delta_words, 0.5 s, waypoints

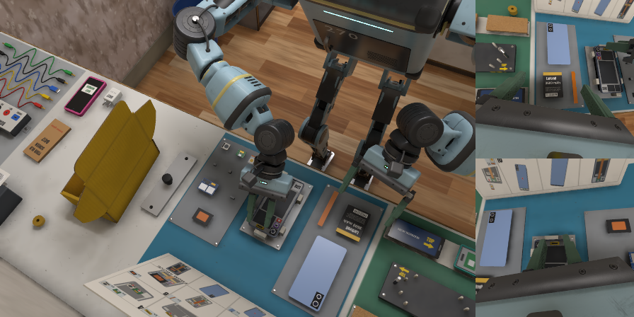R -51 922 349, -23 76 -60, -94 0 35, 32. L 190 876 357, -44 77 -47, -73 0 68, 110. Base. Camera 1836, -10 87 49, 99 11 0

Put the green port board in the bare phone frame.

R left 9 up 8 away 40 tipaway 4 ccw 32 L right 0 B500500500
